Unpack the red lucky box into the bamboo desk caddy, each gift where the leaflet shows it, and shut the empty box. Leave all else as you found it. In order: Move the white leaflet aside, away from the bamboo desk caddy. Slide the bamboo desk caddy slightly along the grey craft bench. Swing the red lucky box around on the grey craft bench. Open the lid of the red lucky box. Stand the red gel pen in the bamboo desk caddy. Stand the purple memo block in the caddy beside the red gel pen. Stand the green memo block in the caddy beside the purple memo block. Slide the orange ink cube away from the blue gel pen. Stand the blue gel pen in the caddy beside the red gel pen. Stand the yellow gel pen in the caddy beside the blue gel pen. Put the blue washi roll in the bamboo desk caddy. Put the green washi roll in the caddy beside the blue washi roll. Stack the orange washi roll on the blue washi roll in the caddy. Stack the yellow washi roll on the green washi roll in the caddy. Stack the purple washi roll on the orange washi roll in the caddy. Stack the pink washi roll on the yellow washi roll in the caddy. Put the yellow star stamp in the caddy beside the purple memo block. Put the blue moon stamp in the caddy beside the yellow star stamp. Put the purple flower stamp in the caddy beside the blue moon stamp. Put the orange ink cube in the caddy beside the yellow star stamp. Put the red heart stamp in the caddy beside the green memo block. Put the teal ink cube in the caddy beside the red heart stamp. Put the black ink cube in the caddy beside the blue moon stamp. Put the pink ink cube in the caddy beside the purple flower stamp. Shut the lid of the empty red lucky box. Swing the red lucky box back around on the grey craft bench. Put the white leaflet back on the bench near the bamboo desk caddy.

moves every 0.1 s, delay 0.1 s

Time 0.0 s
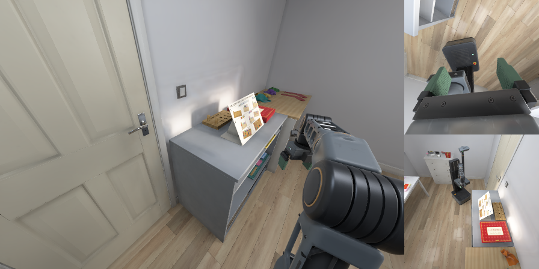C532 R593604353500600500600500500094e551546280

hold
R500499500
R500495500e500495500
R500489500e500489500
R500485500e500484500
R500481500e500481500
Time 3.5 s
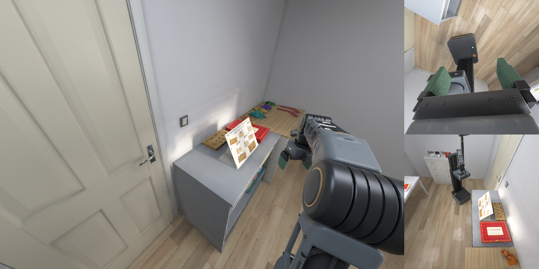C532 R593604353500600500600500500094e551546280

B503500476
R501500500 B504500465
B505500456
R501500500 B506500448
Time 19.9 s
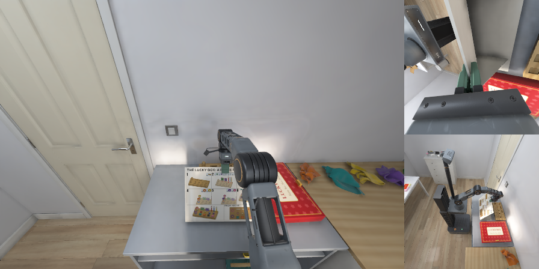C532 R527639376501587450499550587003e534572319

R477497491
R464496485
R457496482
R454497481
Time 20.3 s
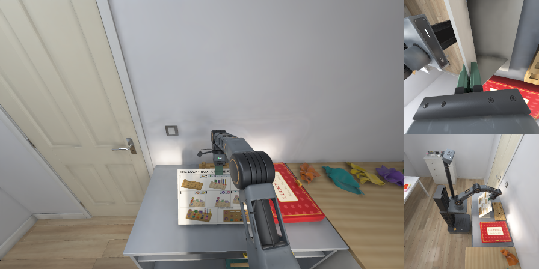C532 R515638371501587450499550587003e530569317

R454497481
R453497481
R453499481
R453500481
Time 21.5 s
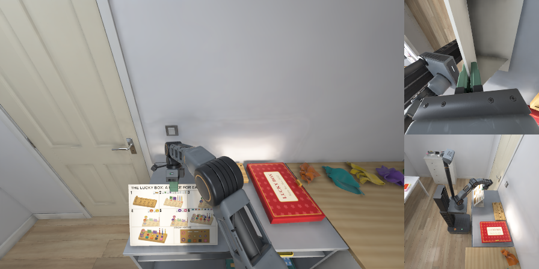C532 R463642349501587450499550587003e506569308

hold
hold
hold
R500500500
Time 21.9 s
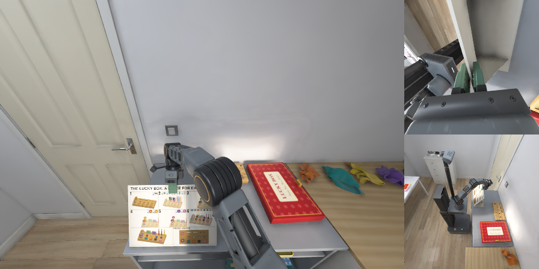C532 R462642349501587450499550587015e506569308

hold
hold
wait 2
R502489506
R503477513501499501500
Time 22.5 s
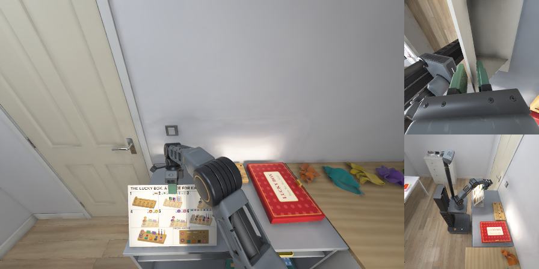C532 R462642349501587450499550587022e506569308

R508467522504496502500
R514463529507493504524
R520470535510489505500
R524485539512485506500
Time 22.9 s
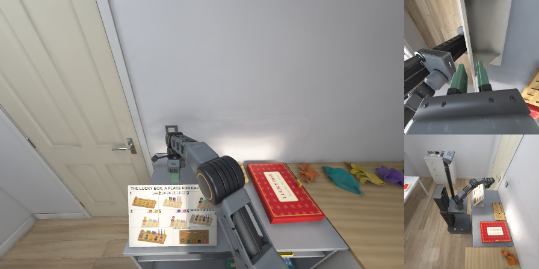C532 R465629358500589455492545589022e509569309

R525504543513480506500
R526518545514476505500
R526528545514474504500
R526533543514474503500
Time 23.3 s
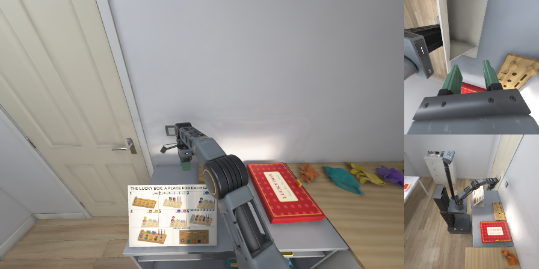C532 R476629376502596473463526589046e512572314

R526537541513473501500
R526539540513473499500
R525539540513473498500
R525538539513473497500
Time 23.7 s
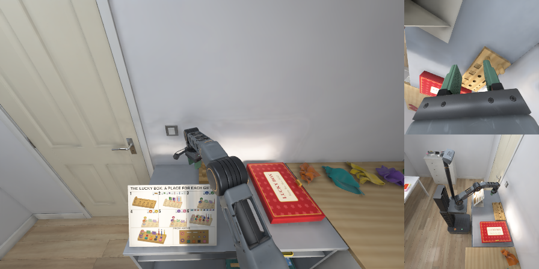C532 R488646396507600495427508568046e515581321

R524537539514474496500
R523537539515475496500
R519537538516478496500
R515536534516482496500
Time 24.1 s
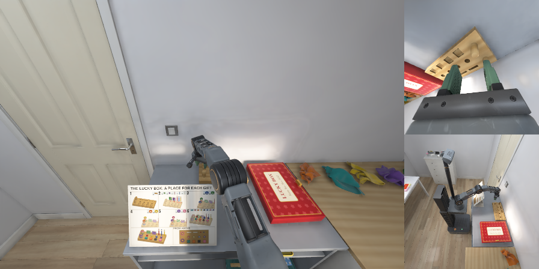C532 R497659411509598515409502541046e518586326

R509532523511489498500
R503525511506495499500
R500514504503498500500
hold
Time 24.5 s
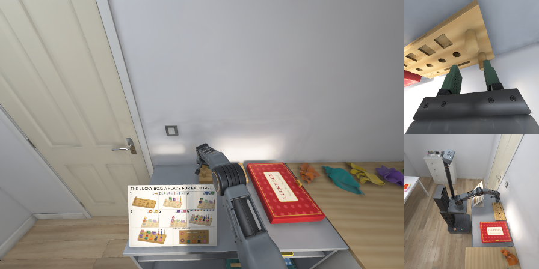C532 R502673421509594533403500524046e519594329

hold
R500501499
hold
R500501500
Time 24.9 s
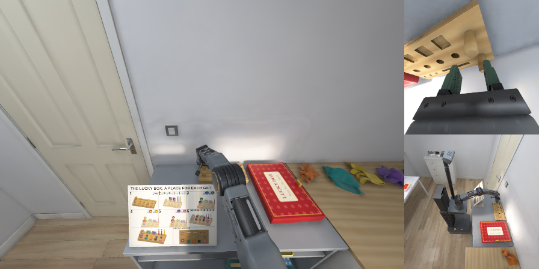C532 R502674421508594533403500524046e519594329

R498507499
R496514498500499500500
R496519498
R497520498
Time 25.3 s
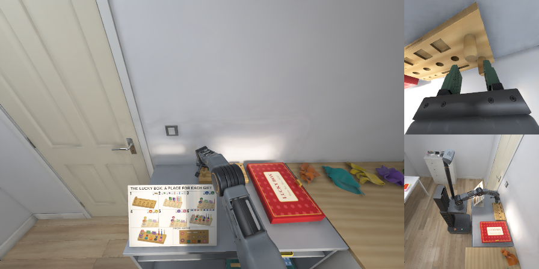C532 R501677421508594533403500524046e519596330

R499523499
R500523500500500500495
R500520500
R500513500
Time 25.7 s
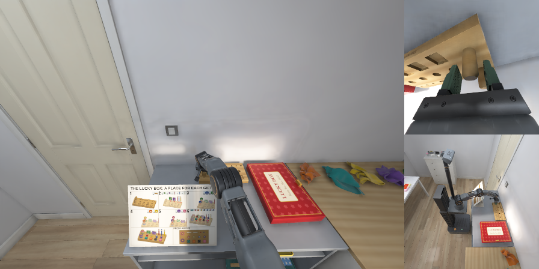C532 R500688420508594533403500523046e518603331

R500507500
R500502500500500500495
R500500500500500500495
R500500500500500500495
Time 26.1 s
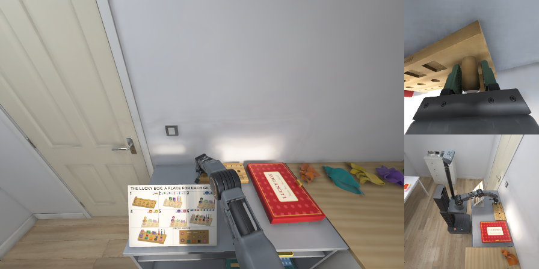C532 R500690420508594533403500523038e518604332

R500500500500500500495
R501500500500500500495
R501500500500500500495
R500500500500500500495
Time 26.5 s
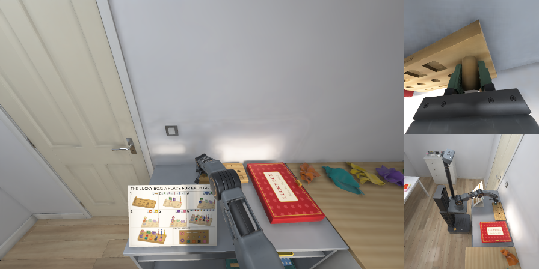C532 R500690420508594533403500523028e518604332

hold
R500500500500500500495
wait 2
R500500495500498500500
R501500490500496500500
R502500486500495500500
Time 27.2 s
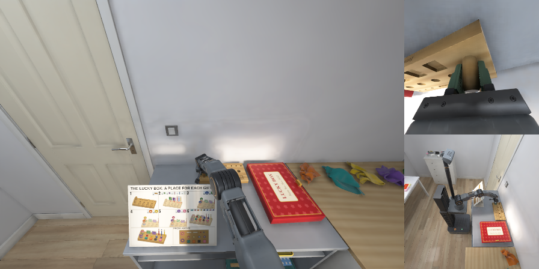C532 R500690420508594534403500522028e518603331

R503500484499495500500
R504500485499495500500
R504499486500495500500
R504499486500495500500
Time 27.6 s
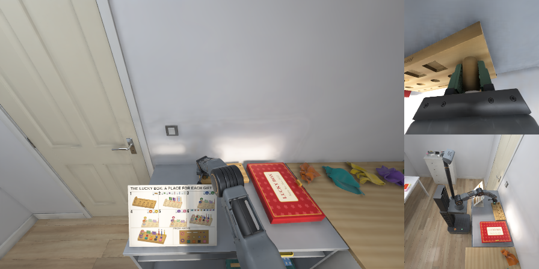C532 R501690414504594534401500513027e519595329

R504499487499496500515
R503499491499498500500
R502499496500499500500
hold
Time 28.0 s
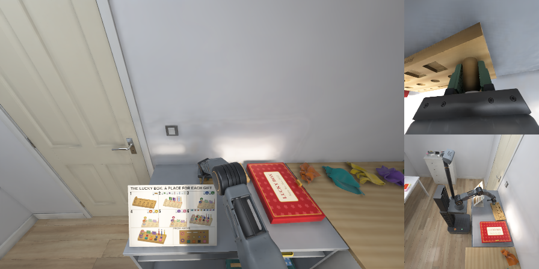C532 R502690410503594534400500508028e519592328

hold
hold
hold
hold
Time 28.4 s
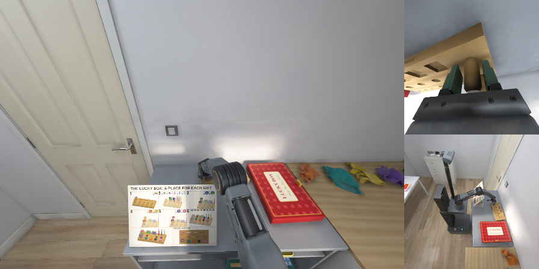C532 R502690410503594534400500508042e519591328

R499488498
R498475494501501499500
R499462487502503498500
R502457480502505497520
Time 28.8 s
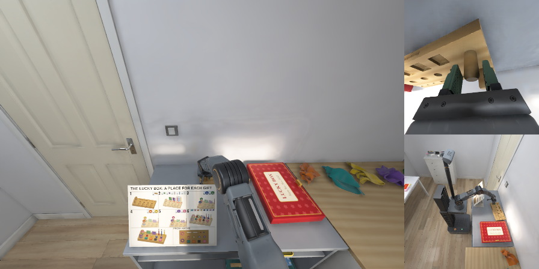C532 R502683408504594535400501509042e519587326

R511457475502507495500
R523463473503509494500
R537475477503512494500
R550488483502515493500
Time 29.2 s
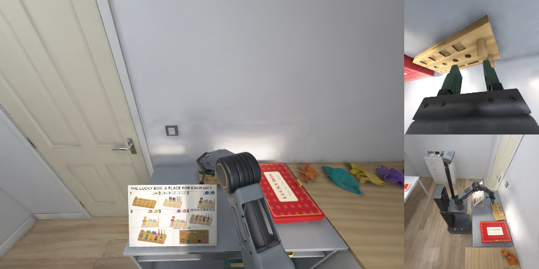C532 R511665397516591538403508523054e522568314

R559499490501516493500
R562505495501516494500
R563508498501516494500
R563510500501516494500
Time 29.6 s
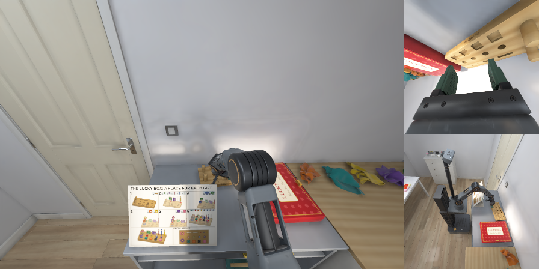C532 R533666394531588535410515542062e528566313

R564510502502516494500
R563510504503516494500
R563509505503516494500
R563508506503515494500
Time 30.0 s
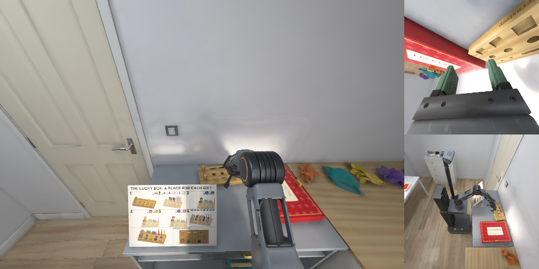C532 R560670395546584529424520562062e537570318

R564506506505515494500
R564504507506515494500
R563502507506515493500
R563501506507515492500
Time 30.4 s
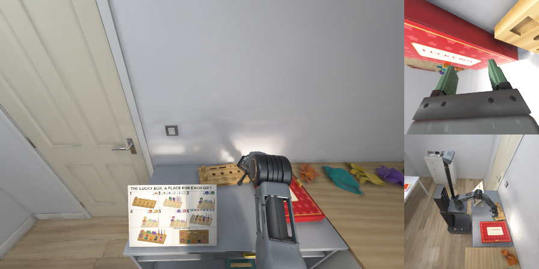C532 R587672398558578523442520579062e547577323

R563499505508515492500
R564498504508515492500
R564497502509514492500
R564496499509514491500
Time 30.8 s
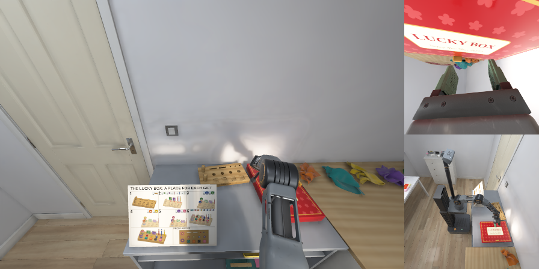C532 R613672400571569517463516591062e558586326

R563495496509514491500
R562496495509514491500
R558498493509513491500
R552501491508511491500
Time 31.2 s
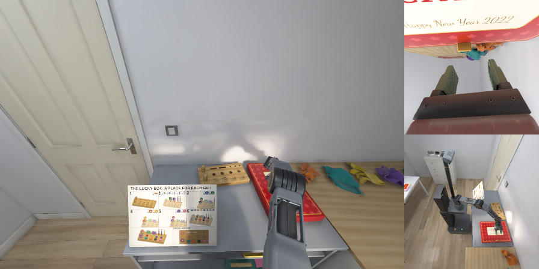C532 R640670399581558509484507598062e568597327

R539505492506508493500
R525508495504505496500
R511506498
hold
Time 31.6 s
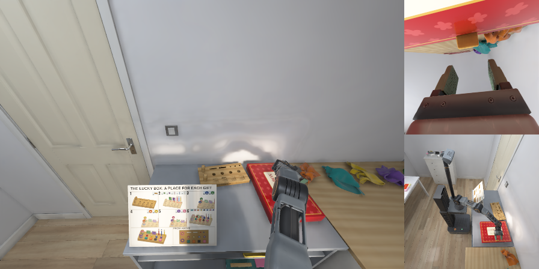C532 R654672396586551505495500600062e575609326

R501500500
hold
hold
R499508500
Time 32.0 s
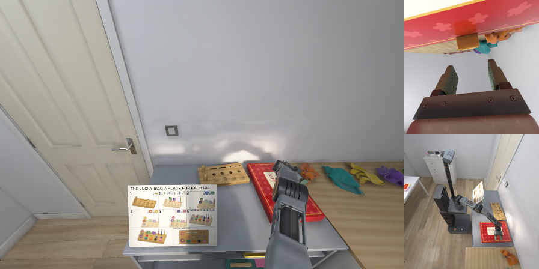C532 R655672396586550505495500600062e576610326

R500517501
R503522501
R507521501500499500460
R507517500500499500460
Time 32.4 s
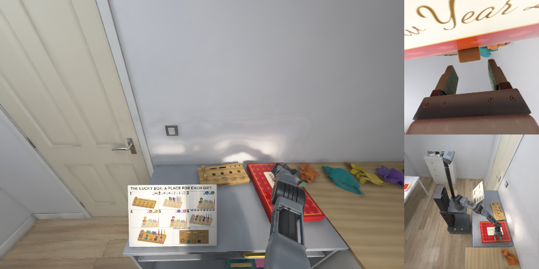C532 R656679396586550505494500600062e576616327

R505512500500500500460
R502506500500500500460
R500502500500500500460
R500500500500500500466
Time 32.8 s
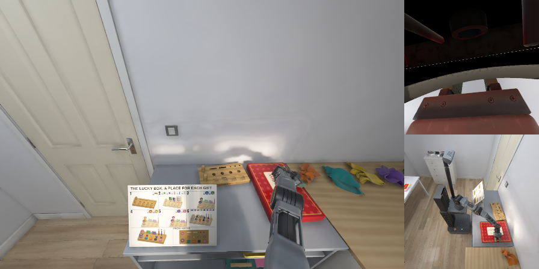C532 R657684396586551505494500600040e577623326

R500500500500500500490
R500500500500500500490
R500500500500500500490
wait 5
R498500494500502500500
R497500488500504500500
R496500483500506499500
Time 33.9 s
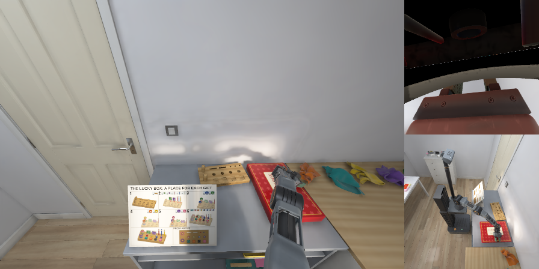C532 R657684396586551504495500600040e577622326

R495500481500507500500
R494500478500508500500
R493500476500509500500
R492500473500511501500
